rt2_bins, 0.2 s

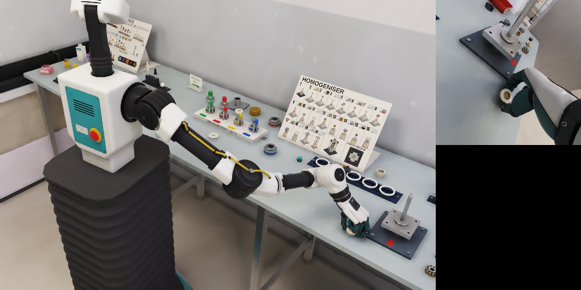R 293 -779 15, 0 0 -100, -6 -100 0, 31, tips 15 22 124, 24 68 126, 7 69 125, -10 41 65, -21 39 59. Base. Camera -822 -894 1017, 72 42 -55, 52 -86 2

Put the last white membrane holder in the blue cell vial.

0 134 136 142 128 128 132 212 128 130 127 128 127 127 128 127 127 128 128 127 129 127 127 128 128 128
